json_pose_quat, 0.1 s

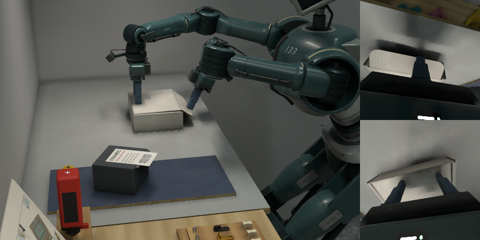R 586 -110 873, 1 0 -100, 10 -99 0, 80. L 410 -81 847, 42 5 -91, -12 99 0, 0. Base. Camera 495 1671 1505, -3 -93 -38, -100 3 -1
{"right": {"position": [0.586, -0.110, 0.873], "rotation": [0.000, -0.999, -0.051, -0.003], "gripper": 0.080}, "left": {"position": [0.410, -0.081, 0.847], "rotation": [0.214, -0.060, 0.975, 0.012], "gripper": 0.000}, "base": [0.000, 0.000, 0.000]}

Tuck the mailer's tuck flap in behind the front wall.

{"right": {"position": [0.586, -0.110, 0.864], "rotation": [0.003, -0.999, -0.051, -0.001]}, "left": {"position": [0.409, -0.081, 0.826], "rotation": [0.205, -0.060, 0.977, 0.011]}}
